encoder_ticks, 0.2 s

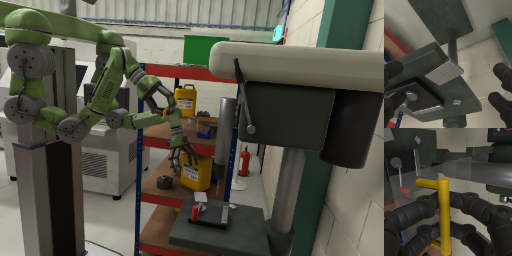R joints -30 -12 66 100 114 135 138, 518 -22 405, 75 13 -64, 63 11 76, 0, tips 18 -7 145, 18 2 142, -18 2 142, -18 -7 143. L joints 2 -30 65 75 155 106 37, 516 173 118, 38 -14 -91, 34 94 0, 96, tips 18 56 147, 18 -56 146, -18 -56 146, -18 56 146. Torso joints 774. Camera 879 -781 560, -33 91 -25, 93 36 8
1710,1914,2803,3188,3350,3579,3623,0,18,-7,145,18,2,142,-18,2,142,-18,-7,143,2066,1703,2788,2906,3810,3254,2463,96,18,56,147,18,-56,146,-18,-56,146,-18,56,146,774

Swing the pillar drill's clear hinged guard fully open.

1711,1917,2803,3188,3349,3578,3625,0,18,16,131,18,-22,127,-18,-22,127,-18,22,126,2066,1701,2788,2908,3810,3254,2463,96,18,56,147,18,-56,147,-18,-56,147,-18,56,147,774
